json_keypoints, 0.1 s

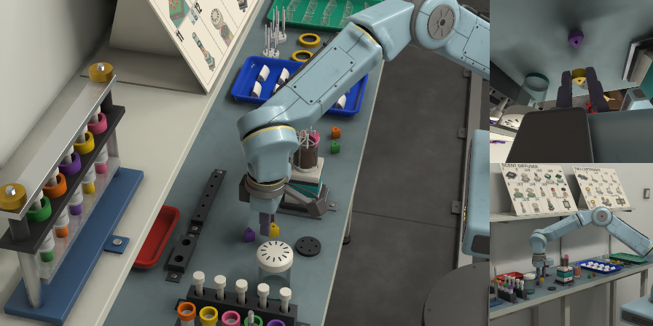R 525 429 54, 0 0 -100, -6 -100 0, 20. Camera 310 1399 1001, 19 -75 -63, -97 -25 0
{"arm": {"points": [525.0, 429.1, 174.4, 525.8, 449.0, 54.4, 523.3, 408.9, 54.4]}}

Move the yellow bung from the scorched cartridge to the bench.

{"arm": {"points": [524.8, 429.2, 153.4, 525.4, 447.6, 33.4, 525.4, 410.9, 33.4]}}
